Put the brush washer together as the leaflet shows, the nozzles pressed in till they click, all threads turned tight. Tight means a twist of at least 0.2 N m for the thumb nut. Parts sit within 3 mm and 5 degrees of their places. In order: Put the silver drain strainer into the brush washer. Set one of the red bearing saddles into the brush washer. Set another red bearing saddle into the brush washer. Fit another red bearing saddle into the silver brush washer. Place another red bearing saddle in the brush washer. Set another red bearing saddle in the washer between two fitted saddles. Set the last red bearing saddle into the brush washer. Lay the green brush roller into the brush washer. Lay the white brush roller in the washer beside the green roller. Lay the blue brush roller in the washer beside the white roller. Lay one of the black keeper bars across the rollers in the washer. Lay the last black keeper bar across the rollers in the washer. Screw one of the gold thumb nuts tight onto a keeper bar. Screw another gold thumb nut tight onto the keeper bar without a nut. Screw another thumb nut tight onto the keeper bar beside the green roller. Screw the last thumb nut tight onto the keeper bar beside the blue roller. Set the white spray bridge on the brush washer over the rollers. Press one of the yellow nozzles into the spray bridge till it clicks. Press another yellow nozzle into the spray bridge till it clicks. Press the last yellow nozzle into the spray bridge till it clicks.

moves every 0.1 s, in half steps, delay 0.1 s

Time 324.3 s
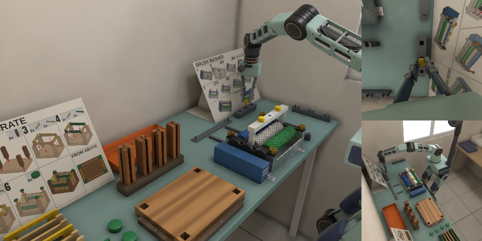C526 R580638595500600500411500545022e602538517

R504448436500492500500e491432441
R504454407500488500500
R503454393500486498500
R505454392498486498500
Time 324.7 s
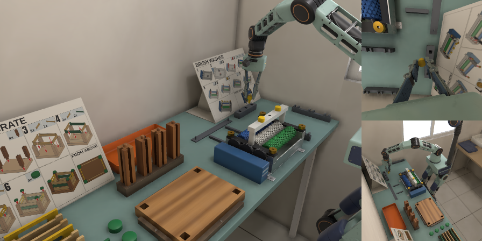C526 R581628579499600501408499539022e601523504

R505454394498486498500
R505456394498484498500
R505456392498484498500
R505454392498486498500
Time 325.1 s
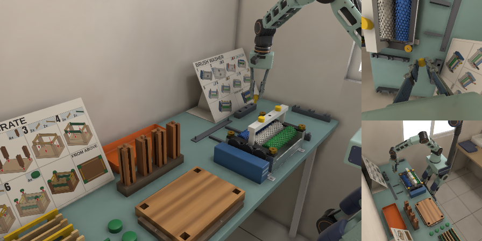C526 R582618556499600500404499528022e606506486

R505454392498486498500
R505454392500486498500
R505454392500486498500
R505456392498484498500
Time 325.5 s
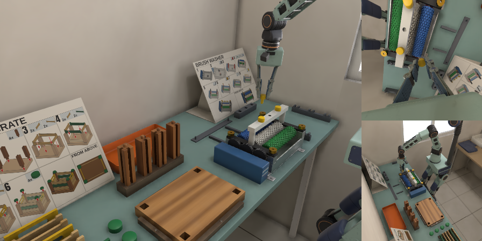C526 R583609535499600501402499519022e619492469

R504468397498484498500
R503484405498486498500
R502512436
R500536471e483504489
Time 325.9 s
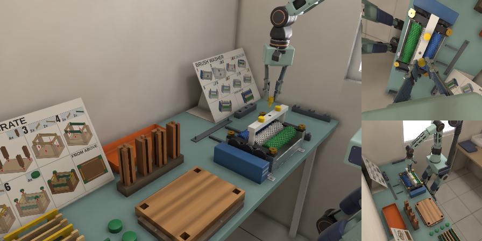C526 R584603510499600500400499507022e636484460

R499532494
R498516500500500500500
R500504500
R500502500
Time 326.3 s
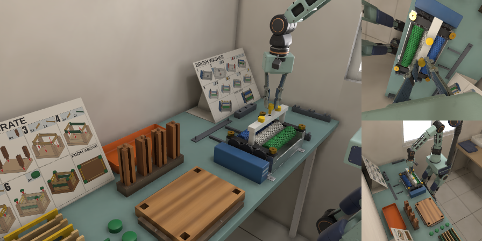C526 R584608508500600499400500507022e633485459

hold
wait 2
R500506500
R500512500498498500500
R502520500
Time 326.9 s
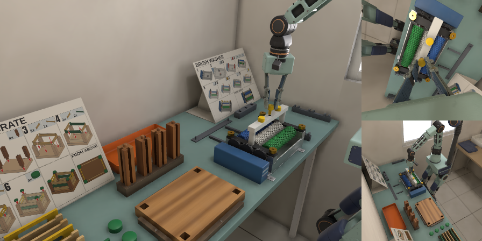C526 R584609508499600499400499506022e633485459

R502524500
R500524500
R500524500
R500524500
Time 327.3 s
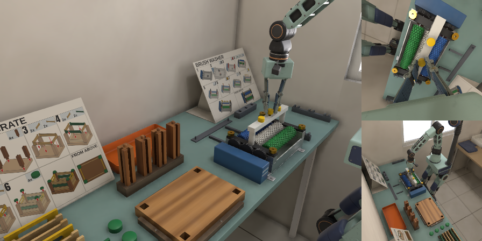C526 R584613508499600499400499506022e629487460

R500526500
R500524500
hold
R500512500
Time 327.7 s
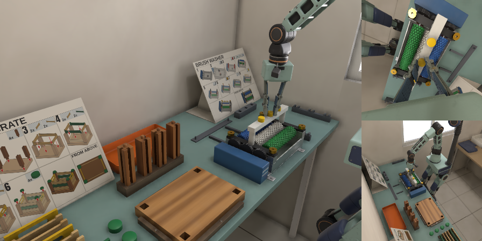C526 R584615508499600499400499506022e627487460

R500512500500500498500
hold
hold
R500506500
R500502500
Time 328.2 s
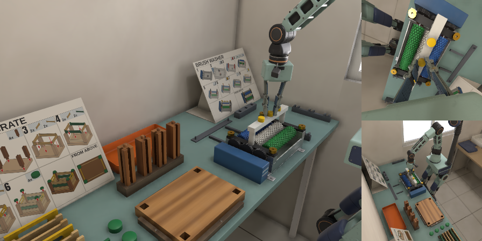C526 R584615508499600499400499506022e627487460

R500500500
R500500500500500500512
hold
hold
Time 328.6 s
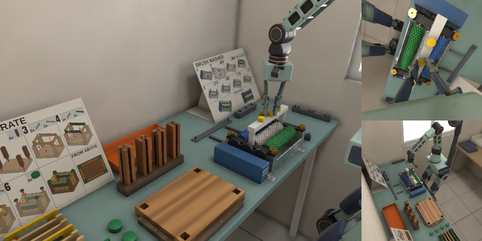C526 R584615508499600498400499506023e628487460

hold
hold
hold
R500476500
R502450498
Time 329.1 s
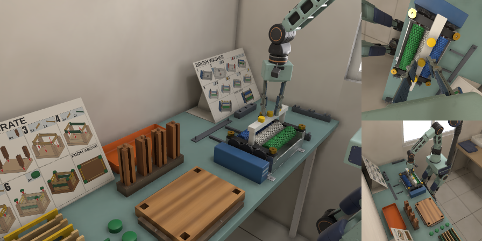C526 R584615508499600498400500506034e627487460

R509434494
R514428491
R523420485
R532416477
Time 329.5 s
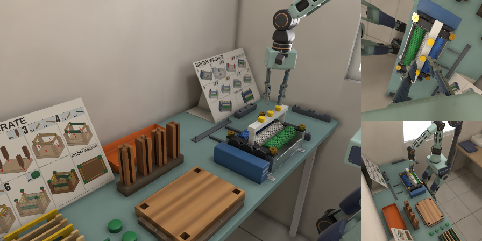C526 R585604507499600499400499506034e641483460

R530428479
R524448487
R511474493
R503492497
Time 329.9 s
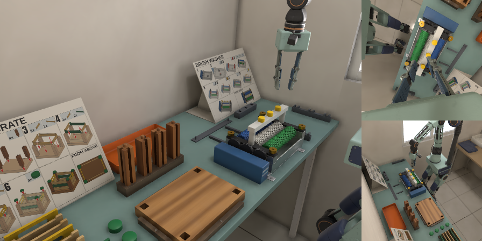C526 R592586503499600499400499506034e662481464

hold
hold
hold
hold
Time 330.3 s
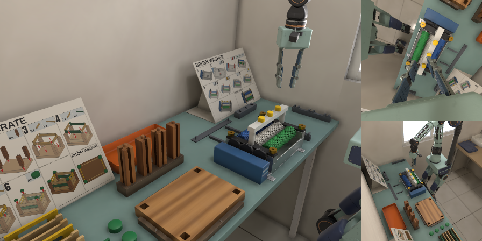C526 R592585503499600499400500506034e662481464

hold
hold
hold
hold
